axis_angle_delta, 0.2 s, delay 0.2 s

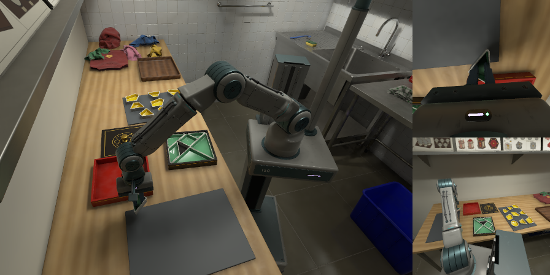R 372 -539 82, 0 -1 -100, 39 -92 1, 12. Base. Camera 839 -303 802, -77 -2 -64, -8 99 6

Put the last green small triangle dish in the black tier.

position: -11.2 3.1 0.3; rotation: 0.17 0.01 -0.99 2.2; gripper: 1.8
